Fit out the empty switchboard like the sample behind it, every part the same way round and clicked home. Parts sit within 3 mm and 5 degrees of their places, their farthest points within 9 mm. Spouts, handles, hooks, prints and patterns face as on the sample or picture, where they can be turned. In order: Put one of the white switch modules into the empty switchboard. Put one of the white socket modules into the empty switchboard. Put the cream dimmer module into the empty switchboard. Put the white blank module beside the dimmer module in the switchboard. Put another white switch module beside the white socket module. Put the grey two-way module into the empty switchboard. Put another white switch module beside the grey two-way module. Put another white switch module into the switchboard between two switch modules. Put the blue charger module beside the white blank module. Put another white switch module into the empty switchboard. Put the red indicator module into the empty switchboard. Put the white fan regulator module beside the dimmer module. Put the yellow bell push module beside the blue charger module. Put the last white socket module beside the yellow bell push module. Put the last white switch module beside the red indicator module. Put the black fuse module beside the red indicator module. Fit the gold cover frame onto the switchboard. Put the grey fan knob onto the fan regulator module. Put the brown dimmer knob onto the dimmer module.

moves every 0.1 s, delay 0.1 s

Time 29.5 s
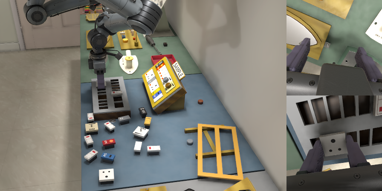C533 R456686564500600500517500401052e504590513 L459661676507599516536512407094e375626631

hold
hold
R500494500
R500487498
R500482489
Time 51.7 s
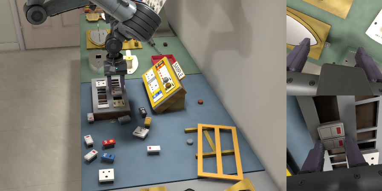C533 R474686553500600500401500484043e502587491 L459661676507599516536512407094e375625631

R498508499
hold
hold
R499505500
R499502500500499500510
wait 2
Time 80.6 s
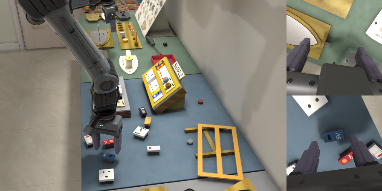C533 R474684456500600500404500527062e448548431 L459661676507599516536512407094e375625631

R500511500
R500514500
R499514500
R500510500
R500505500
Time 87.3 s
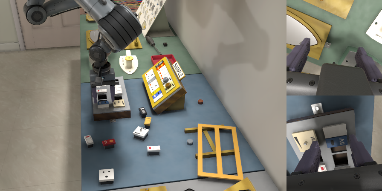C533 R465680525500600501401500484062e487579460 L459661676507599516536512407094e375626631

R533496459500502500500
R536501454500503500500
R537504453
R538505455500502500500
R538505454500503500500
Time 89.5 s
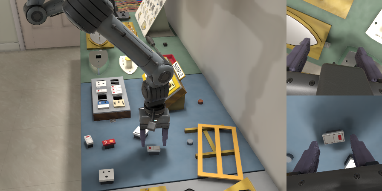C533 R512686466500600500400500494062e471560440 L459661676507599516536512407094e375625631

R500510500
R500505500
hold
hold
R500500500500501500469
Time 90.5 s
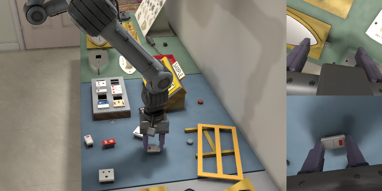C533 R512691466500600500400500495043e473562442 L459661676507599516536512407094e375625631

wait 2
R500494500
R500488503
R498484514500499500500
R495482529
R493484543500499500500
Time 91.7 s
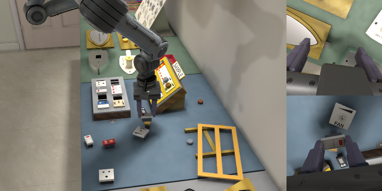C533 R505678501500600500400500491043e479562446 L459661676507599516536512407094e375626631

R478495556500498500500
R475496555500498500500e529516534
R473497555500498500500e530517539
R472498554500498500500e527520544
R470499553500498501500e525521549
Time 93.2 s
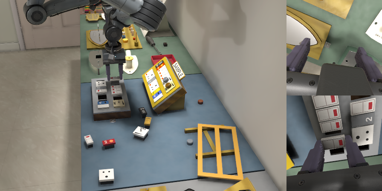C533 R471678565500600500401500483043e507584505 L459661676507599516536512407094e375625631

hold
hold
R500503499
R500506499
R500507500
R500508500
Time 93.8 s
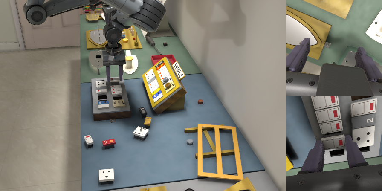C533 R472680565500600500401500483043e506585505 L459661676507599516536512407094e375625631

R500510500
R500511500
R500511500
R499512499
R499510499
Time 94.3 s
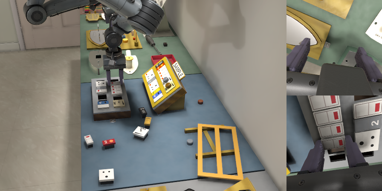C533 R472685565500600500401500483043e505587505 L459661676507599516536512407094e375625631

R499511499
hold
R498508499
hold
hold
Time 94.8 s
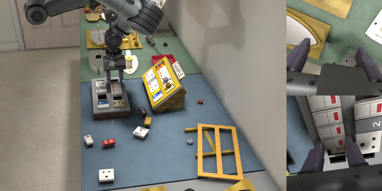C533 R472686565500600500401500483043e505588505 L459661676507599516536512407094e375625631

R499505499
R499502500500500500510
hold
R500501500
hold
hold
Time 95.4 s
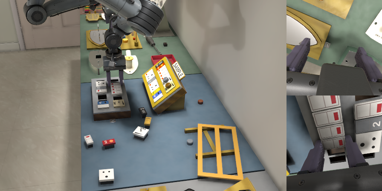C533 R472686565500600500401500483043e505588505 L459661676507599516536512407094e375625631

hold
R500500500
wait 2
R500495500
R500489498500500500509
R501483489
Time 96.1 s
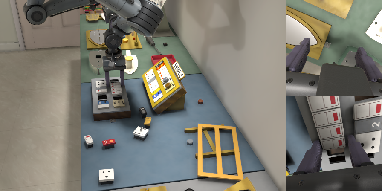C533 R471685565500600500401500483053e505588505 L459661676507599516536512407094e375625631

R500481476
R500487459500499500500e499484460
R500495446500498500500e492482445
R500500441500497500500
R500502441500497500500
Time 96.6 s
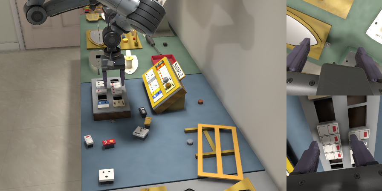C533 R472678548500600500402500482062e504580487 L459661676507599516536512407094e375626631

R500503442500497500500
R500503441500497500500
R500503440500497500500
R500502441500496500500
R500502441500496500500
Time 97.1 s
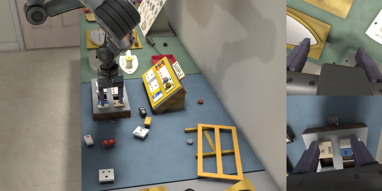C533 R472679518500600500403500477062e484568451 L459661676507599516536512407094e375626630

R500503441500497500500
R500503445500498500500
R500503450500498500500
R501505460500498500500
R500506469
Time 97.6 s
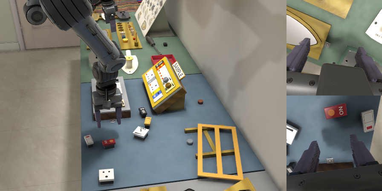C533 R472681484500600500404500471062e458554434 L459661676507599516536512407094e375626631

R500507481500499500500
R500507491
hold
R500501500
hold
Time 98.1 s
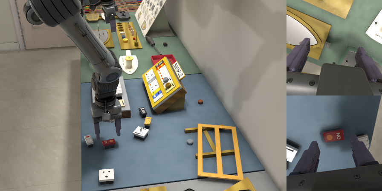C533 R472684474500600501405500470062e454552433 L459661676507599516536512407094e375626631

hold
R500506500
R500512500
R500514500
R500514500
R500510500
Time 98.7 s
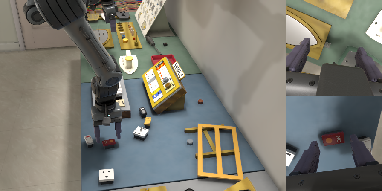C533 R472688474500600500405500470062e457555434 L459661676507599516536512407094e375626631

R500505500
hold
hold
R500500500500500500469
hold
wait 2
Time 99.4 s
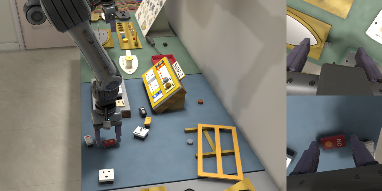C533 R472691474500600501405500470062e459557435 L459661676507599516536512407094e375626631

hold
hold
hold
hold
R500495500
R500488501
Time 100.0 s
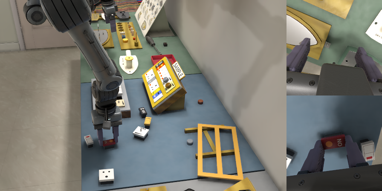C533 R472691474500600501405500470043e459557435 L459661676507599516536512407094e375626631

R500479507
R500473516500501500500
R500476532
R500481547500501500500
R500488556500502500500
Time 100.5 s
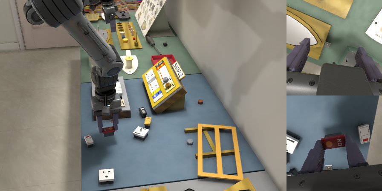C533 R472680482500600500404500471043e456553433 L459661676507599516536512407094e375626631

R499494558500503500500
R499495559500503500500
R499495558500503501500
R499496558500503501500
R499496559500503500500e550529558
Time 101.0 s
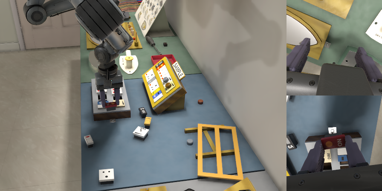C533 R472675514500600500403500475043e479568448 L459661676507599516536512407094e375625631

R499495559500503500500e546525565
R500495558500503500500e537522568
R499496558500503500500e535511573
R499496558500503500500e533498578
R499498555500503500500e524495572
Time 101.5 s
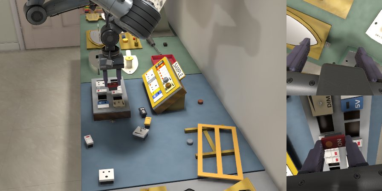C533 R471673546500600500402500480043e503580484 L459661676506599516536512407094e375626631

R499501549e514495562
R498507537500501501500e507495547
R499512525e501500530
R500513513e497506513
R500511504
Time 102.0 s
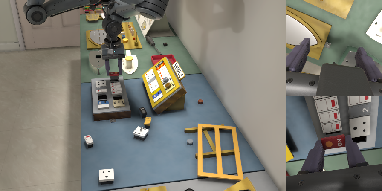C533 R471675570499600500401499483043e510578514 L459661676507599516536513407094e375626631

hold
R500501499
hold
hold
R500503500
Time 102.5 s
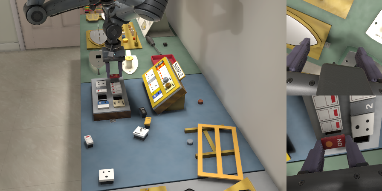C533 R471678571499600500401499483043e509580515 L459661676507599516536512407094e375625631

R500506500
R500507500
R500508500
R500509500
R500511499
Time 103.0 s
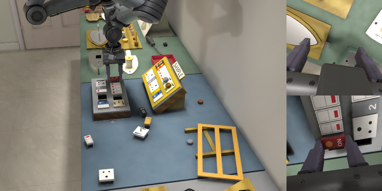C533 R471682571499600500401499483043e509581515 L459661676507599516536512407094e375625631

R500511499
R500511499
R499509499
R499508498
hold
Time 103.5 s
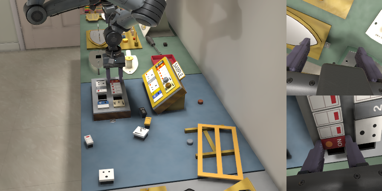C533 R471686571500600500401500483043e507584514 L459661676507599516536512407094e375625631

hold
R499504499
R500502500500500500510
R500501500
hold
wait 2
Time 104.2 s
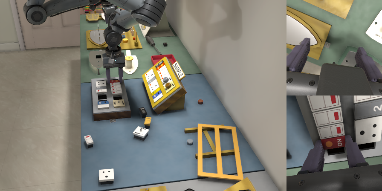C533 R471686571500600501401500483043e507584514 L459661676507599516536512407094e375625631

hold
hold
hold
R500495500
R501489498500500500503
R507487487500498500500
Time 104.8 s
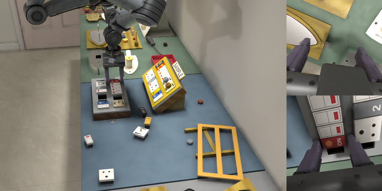C533 R471684571500600501401500483053e508584514 L459661676507599516536512407094e375625631

R514489474499494500500e507483475
R522493461499489500500e506478462
R526496454500486500500e501477450
R527498450500484500500e496477445
R528500450500482500500e491477447
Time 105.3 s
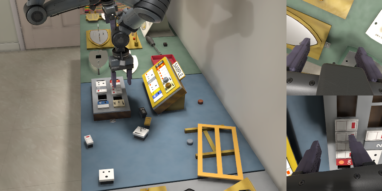C533 R480680555500600500405500469056e510574497 L459661676507599516536512407094e375626631

R528501451500481500500e483484444
R527501450500480500500e477488446
R525501448500479500500e474487450
R524501447500479500500e470489453
R521502446500480500500e469488457
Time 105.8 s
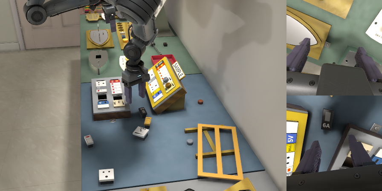C533 R496680524500600500425500433056e500565467 L459661676507599516536512407094e375625631

R516502446500482500500e467491462
R509503448500484499500
R501505452500486499500
R498505460500489500500
R496505470500492500500
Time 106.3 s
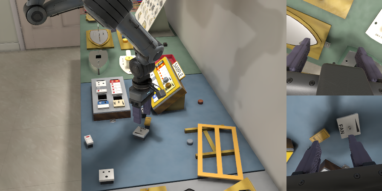C533 R502682495500600500449500414056e482560447 L459661676507599516536512407094e375626631

R497505481500496500500
R498504490500498500500e491503495
R500502496
hold
hold
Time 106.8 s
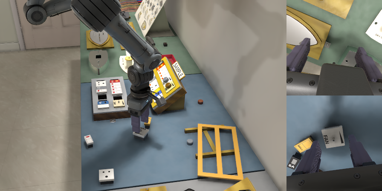C533 R501684488500600500455500411056e475559443 L459661676507599516536512407094e375625631

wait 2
R500506501
R501512501
R500515500
R500514500
R500510500
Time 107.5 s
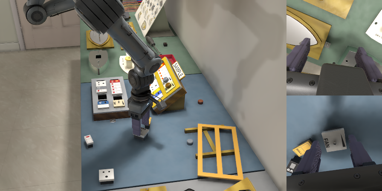C533 R501688488500600500455500411056e477562445 L459661676507599516536512407094e375625631

R500505500
hold
hold
R500500500500500500475
hold
hold
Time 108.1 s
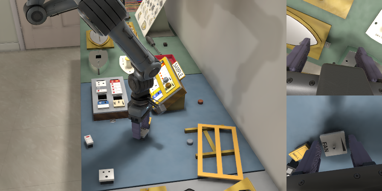C533 R501691488500600500454500411056e478563446 L459661676507599516536512407094e375625631

hold
hold
hold
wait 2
R500494500
R500486502500498500500
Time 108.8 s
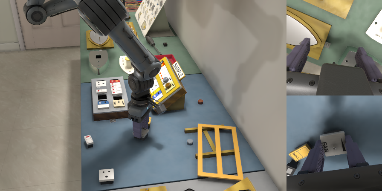C533 R501691488500600500454500411043e478563446 L459661676507599516536512407094e375625631

R500478510500491500500
R499473521500483500500
R498473530500473500500
R495478535500464500500e517495511
R491485534500461500500
